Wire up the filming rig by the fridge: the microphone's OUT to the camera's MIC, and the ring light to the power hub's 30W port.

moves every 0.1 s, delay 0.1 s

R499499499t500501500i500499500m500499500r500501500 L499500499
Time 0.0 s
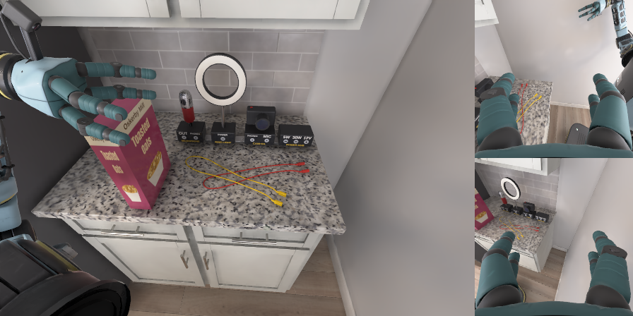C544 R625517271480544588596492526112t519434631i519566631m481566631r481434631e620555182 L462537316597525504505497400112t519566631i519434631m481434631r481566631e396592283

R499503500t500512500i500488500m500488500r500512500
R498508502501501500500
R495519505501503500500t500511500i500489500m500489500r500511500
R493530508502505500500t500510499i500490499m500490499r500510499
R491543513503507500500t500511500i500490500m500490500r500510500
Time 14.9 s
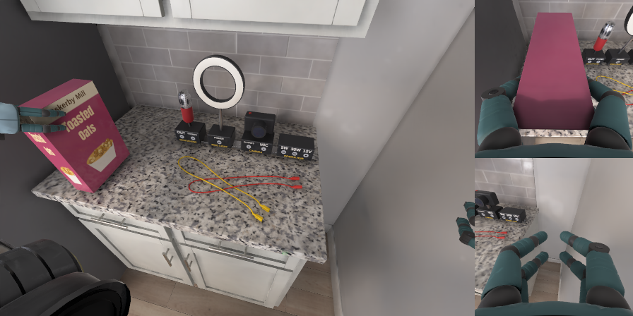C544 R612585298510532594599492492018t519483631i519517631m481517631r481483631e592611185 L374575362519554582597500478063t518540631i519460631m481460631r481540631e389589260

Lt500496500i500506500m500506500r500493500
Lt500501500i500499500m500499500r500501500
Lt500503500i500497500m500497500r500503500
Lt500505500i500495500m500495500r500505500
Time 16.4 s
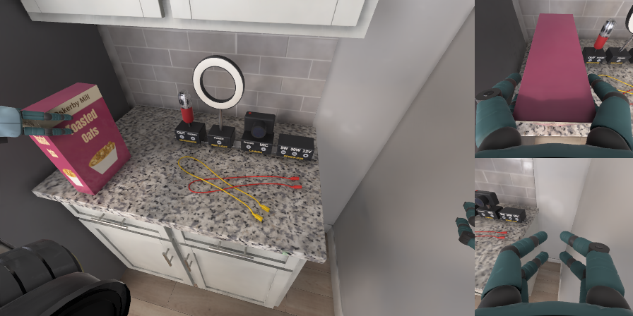C544 R612585298510532594599493492018t519483631i519517631m481517631r481483631e591611185 L374576362519554582597500478096t518556631i519444631m481443632r481556632e389590260

L497489484
L495484476
L494479469
L492475462
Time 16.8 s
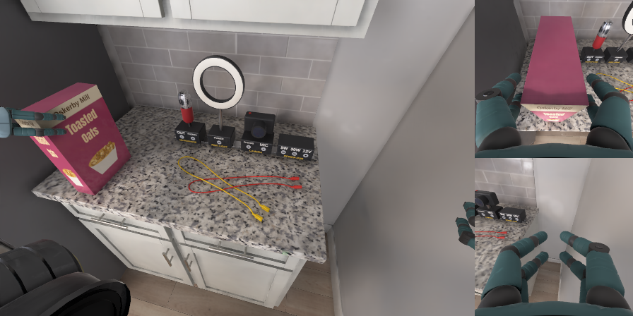C544 R612585298510532594599493492018t519483631i519517631m481517631r481483631e591611185 L373572356519554582597500478096t518556631i519444631m481443632r481556632e389590258

L491472458
L491472458
L491474461
L493479468
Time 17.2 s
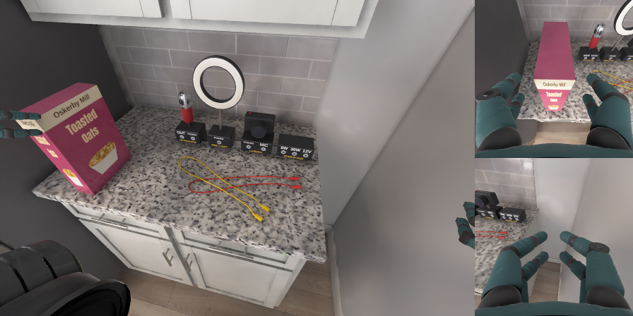C544 R612585298510532594599493492018t519483631i519517631m481517631r481483631e591611185 L370564344519554582598500478096t518556631i519444631m481443632r481556632e389590256

L495484477
L498490486
hold
hold
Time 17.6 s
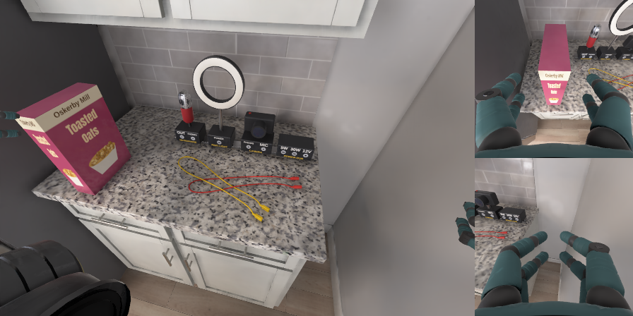C544 R612585298510532594599493492018t519483631i519517631m481517631r481483631e591611185 L368560338519554582597500478096t518556631i519444631m481443632r481556632e389589255

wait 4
L501498498
hold
hold
hold
